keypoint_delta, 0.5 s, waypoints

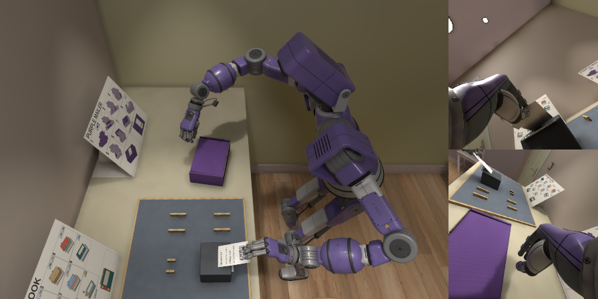R -134 1079 1049, 0 100 0, -47 0 -88, 12, tips 15 34 124, 21 60 126, 4 60 125, -13 61 122. L 90 1069 504, -93 36 -1, 36 93 0, 0, tips 16 -40 124, 20 -50 125, 4 -50 125, -12 -45 121. Base. Camera 2048, 1 74 67, 100 -1 0

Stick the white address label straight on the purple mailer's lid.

R500500500502500504498500496t500500500i500500500m500500500r500500500 L490464570502504507498496507t500487495i499509496m500504498r500500500 B500500500
